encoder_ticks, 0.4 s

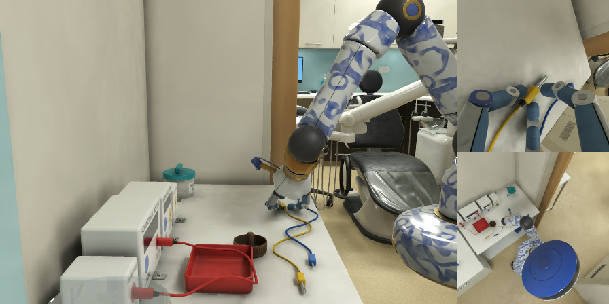R joints -15 31 10 118 116 -58 24, 486 -5 918, 23 -65 -72, -70 -63 34, 22, tips 0 -17 145, 18 11 146, -16 10 145. Torso joints 527. Base. Camera 384 1070 1269, 21 -96 -20, -98 -22 0
1880,2402,2164,3395,3373,1392,2318,22,0,-17,145,18,11,146,-16,10,145,527,0,0,2048

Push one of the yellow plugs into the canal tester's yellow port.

1880,2404,2164,3395,3372,1394,2318,18,0,-16,147,16,9,146,-14,8,147,527,0,0,2048
